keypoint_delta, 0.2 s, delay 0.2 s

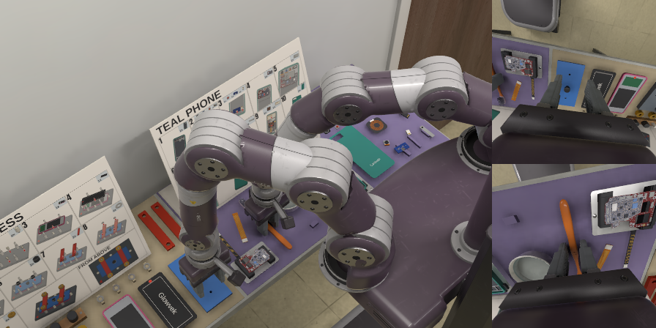R -5 1387 829, 0 100 0, -75 0 -66, 24. L -132 1310 645, 0 100 0, -78 0 -63, 45. Base. Camera 1401, -3 81 59, 100 4 0

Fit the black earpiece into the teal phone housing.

R500481500 L500500500 B500500500
